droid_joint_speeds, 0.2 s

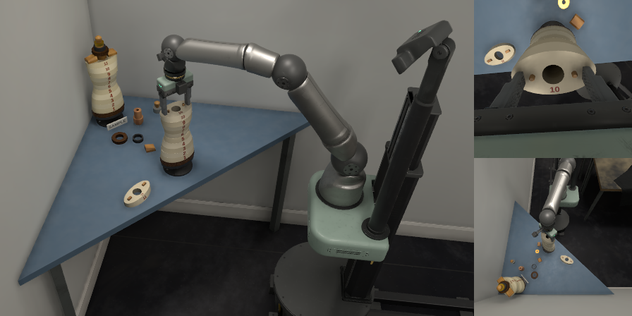R joints -4 32 -23 70 12 80 27, 617 -103 279, 0 0 -100, -71 -70 0, 81. Torso joints 392. Base. Camera 352 1249 1364, 3 -72 -69, -99 -9 6

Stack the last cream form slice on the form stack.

[0.01, -0.02, 0.00, -0.12, -0.01, 0.13, 0.01, 0.26, 0.000, 0.000, 0.000, 0.00]
